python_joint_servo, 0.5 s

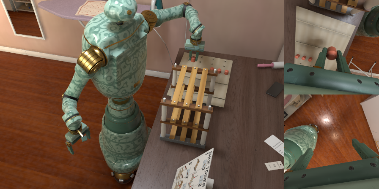R joints -24 11 56 133 141 165 74, 139 -479 121, 0 0 -100, 0 -100 0, 110. L joints 71 77 -62 132 128 -118 24, 347 327 274, 0 0 -100, -93 -36 0, 27. Torso joints 353. Base. Camera 942 -946 1305, -45 56 -70, 80 60 -3
right.servo_j([-0.420, 0.198, 0.972, 2.322, 2.453, 2.874, 1.286])
right.gripper.move(0.110)
left.servo_j([1.239, 1.339, -1.085, 2.298, 2.228, -2.065, 0.425])
left.gripper.move(0.027)
torso.move(0.353)
base.move(0.000, 0.000, 0.000)

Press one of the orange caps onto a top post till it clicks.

right.servo_j([-0.420, 0.198, 0.973, 2.322, 2.454, 2.875, 1.285])
left.servo_j([1.673, 0.942, -1.249, 2.301, 2.604, -2.269, 0.997])
left.gripper.move(0.000)
